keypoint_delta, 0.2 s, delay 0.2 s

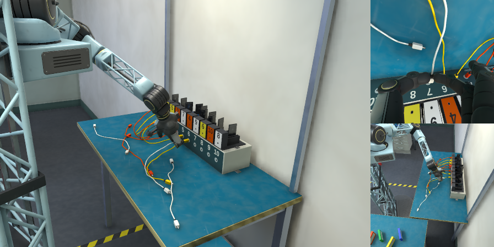R -28 606 1298, 27 87 41, -53 -22 82, 6, tips 0 -16 158, 30 95 176, 0 13 161, -30 95 177. Camera 1493, 1 37 93, 100 -4 0

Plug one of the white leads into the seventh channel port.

R523544498503484535508483523t500511493i500500499m500485491r500501500
